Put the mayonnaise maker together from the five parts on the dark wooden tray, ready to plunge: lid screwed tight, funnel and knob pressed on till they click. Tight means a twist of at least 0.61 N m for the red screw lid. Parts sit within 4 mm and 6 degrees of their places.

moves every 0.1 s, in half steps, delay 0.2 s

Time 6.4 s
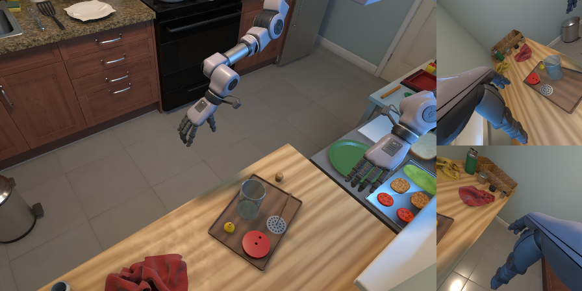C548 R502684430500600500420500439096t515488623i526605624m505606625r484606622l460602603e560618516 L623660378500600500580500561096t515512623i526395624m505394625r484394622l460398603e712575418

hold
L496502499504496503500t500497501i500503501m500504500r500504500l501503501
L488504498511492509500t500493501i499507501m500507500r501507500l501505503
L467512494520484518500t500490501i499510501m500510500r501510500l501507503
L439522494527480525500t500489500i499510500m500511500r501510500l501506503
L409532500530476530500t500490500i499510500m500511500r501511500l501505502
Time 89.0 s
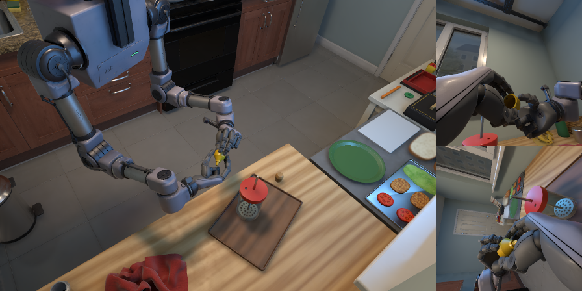C548 R519688410525474593590543488040t515519624i523575625m505574626r488542557l472540551e413695411 L519687414475527407464587535029t514474624i522431625m505430625r488457556l472460551e457696510

Ri500501500r500500504l500500504
hold
Rt500499500r500500502
R500500498 L500500502
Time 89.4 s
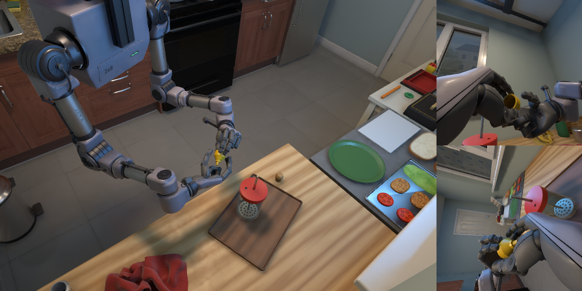C548 R519688410525474593590543488054t515513624i524582625m505582626r489540564l473537558e413695411 L519687414475527407464587535029t514474624i522431625m505430625r488457556l472460551e457696510

R498502488 L504496514
R495506476 L510490527504502498500
R488514455 L518486532517514494500
R482520438 L525484525533530488500
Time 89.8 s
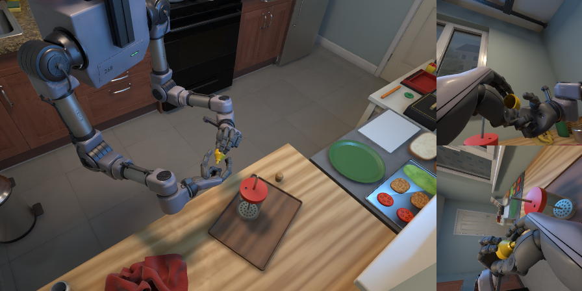C548 R518688408525474593590542488055t515512624i524582625m505582626r489540566l473538559e413694410 L520686415475527407464587535029t514474624i522431625m505430625r488457556l472460551e457696511

R482520424 L537484493550544477500
R482518426 L547488462560554468500
R486514441 L550494435561558460500
R489510461 L549500423560560452500
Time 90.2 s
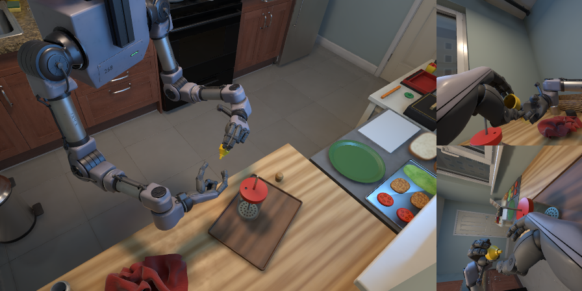C548 R515692396525474593590543488055t515512624i524582625m505582626r489540566l473538559e410693399 L525684418460553425485577563029t514474624i522431625m505430625r488457556l472460551e472694512

L544506418553560445500
R498502496 L539510414549562439500t508455477
R500500500 L534518421540560436500
L530524436532554437500
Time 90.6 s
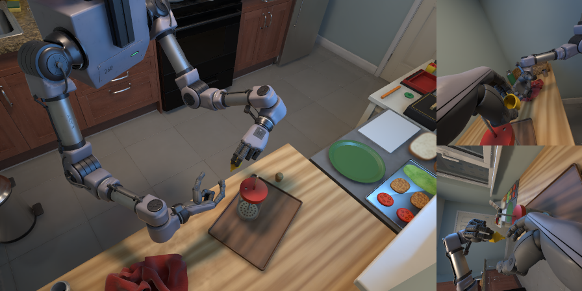C548 R513693389525474593590542488055t515512624i524582625m505582626r489540566l473538559e408691391 L535687404463589472538542582029t514474624i522431625m505430625r488457556l472460551e495676479

L523526459522542449500
L516522480512528464500
L509516495506514481500
hold
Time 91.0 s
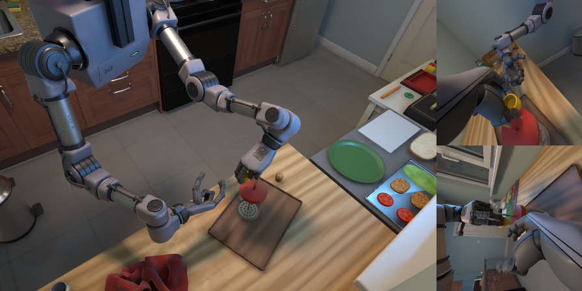C548 R513693389525474593590542488055t515512624i524582625m505582626r489540566l473538559e409691391 L541691394492600498572508569028t516474624i522431625m505431625r488457556l472460551e501649457

hold
hold
hold
hold
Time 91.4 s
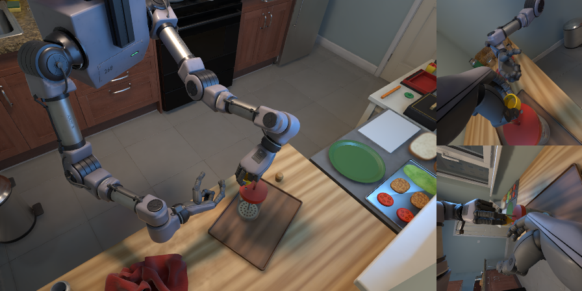C548 R513693389525474593590543488055t515512624i524582625m505582626r489540566l473538559e409691391 L543693393500600500577500564028t516474624i522431625m505431625r488457556l472460551e501647455

L500502498
L502504498
L504506499498500502500t505455478
L506508501
L508510501498500502500
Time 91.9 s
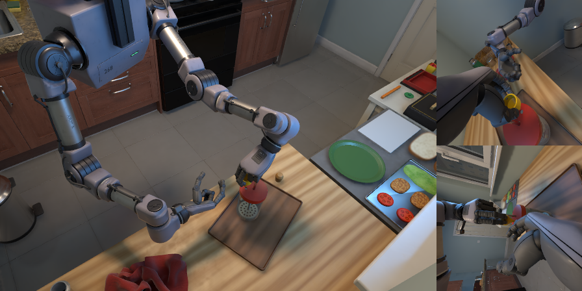C548 R513693389525474593590543488055t515512624i524582625m505582626r489540566l473538559e409691391 L543694393500600500577500564028t516474624i522431625m505431625r488457556l472460551e501646454

L506510499499500504500
L506510499
L504512499
L500512500
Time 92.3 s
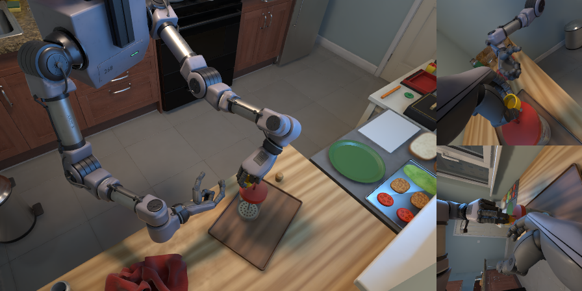C548 R513694389525474593590543488055t515512624i524582625m505582626r489540566l473538559e409691391 L544695393498600499577502564028t515474624i522431625m505431625r488457556l472460551e503644455

L500512500
L500512500
L500510500
L500510500
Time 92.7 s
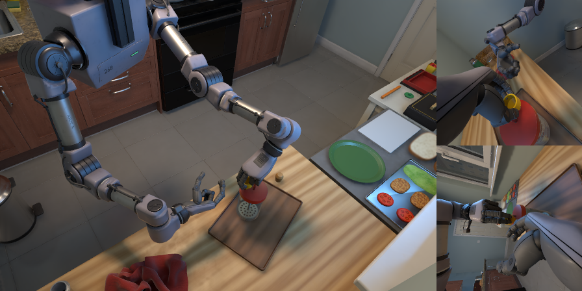C548 R513694389525474593590543488055t515512624i524582625m505582626r489540566l473538559e409691391 L544698393497600499577503564028t515474624i522431625m505431625r488457556l472460551e504643455

L500510500
hold
L500500500
hold
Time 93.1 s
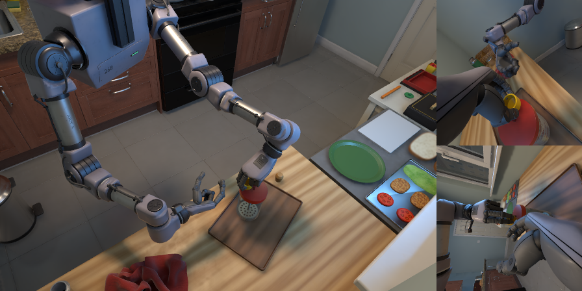C548 R513693389525474593590542488055t515512624i524582625m505582626r489540566l473538559e409691391 L544700393497600499577503564028t515474624i522431625m505431625r488457556l472460551e505643455

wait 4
L498506500
L498512502
L496516502
L497522504
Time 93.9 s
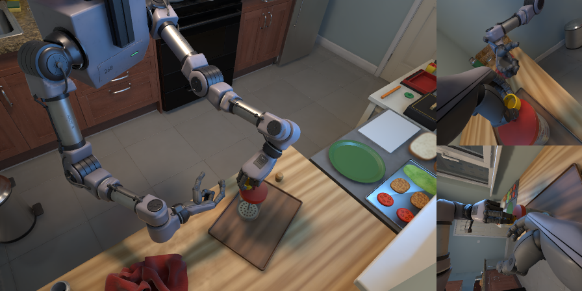C548 R513693389525474593590543488055t515512624i524582625m505582626r489540566l473538559e409691391 L544699393497600499577503564028t515474624i522431625m505431625r488457556l472460551e505643455

L495526505
L495530507
hold
hold
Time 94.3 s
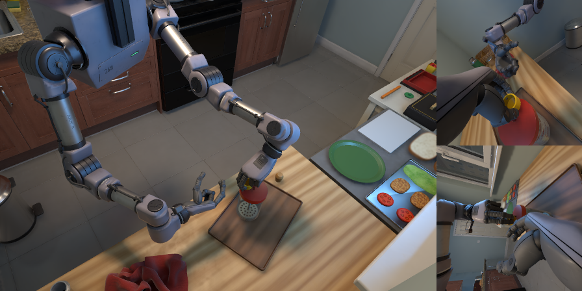C548 R513693389525474593590542488055t515512624i524582625m505582626r489540566l473538559e409691391 L544700393497600498577503564028t515474624i522431625m505431624r488457556l472460551e504643455

L495520507
L497512504
L498506502
L500502500
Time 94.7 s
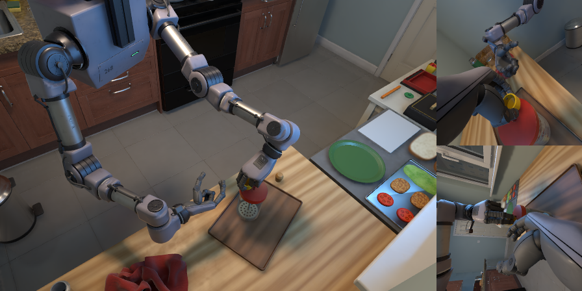C548 R513693389525474593590542488055t515512624i524582625m505582626r489540566l473538559e409691391 L544700393497600498577503564028t515474624i522431625m505431624r488457556l472460551e504644456

hold
hold
L500500500
hold
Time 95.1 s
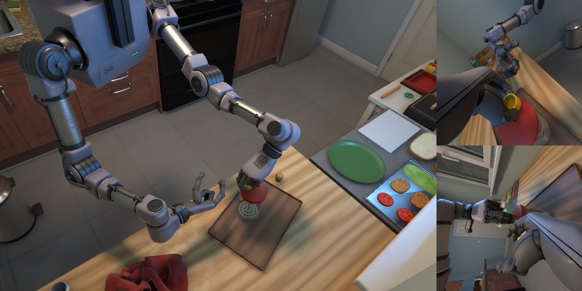C548 R513694389525474593590543488055t515512624i524582625m505582626r489540566l473538559e409691391 L544700393497600499577503564028t515475624i522431625m505431624r488457556l472460551e505642455

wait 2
Lt505460482i498521493m500520492
Lt502482495i499509498m500509497
Lt500501500i500500501m500501500
Li500499500m500499500
hold
Lt500499500m500499500
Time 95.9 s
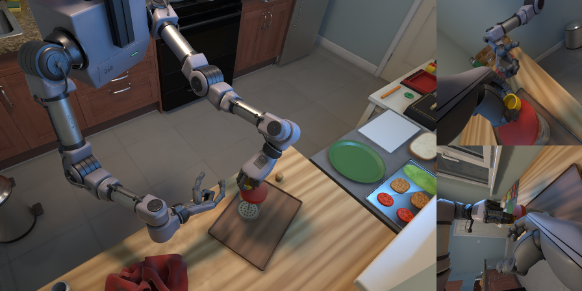C548 R513693389525474593590543488055t515512624i524582625m505582626r489540566l473538559e409691391 L544700393497600499577503564031t515476624i523430625m505431625r488457556l472460551e505642455

Lt500501500i500498500m500498500
Lt500505500i501494500m500494500r500501502l500501502
Lt500508500i501491500m500492500r500501505l500501504
Lt500505500i500495500m500494500r500501505l501502505
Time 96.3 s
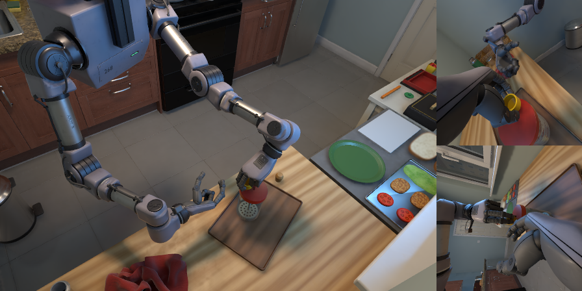C548 R513693389525474593590543488055t515512624i524582625m505582626r489540566l473538559e409691391 L544700393497600499577503564035t515478624i523428625m505428625r488457556l472460551e505642455

Li500499500m500498500r500501505l500501505
L500492500t500499500i500502500m500501500r500501505l500501504
L500484500502500498500i500502500m500502500r500501504
L498478498501500496500i500502500r500501503l500500502
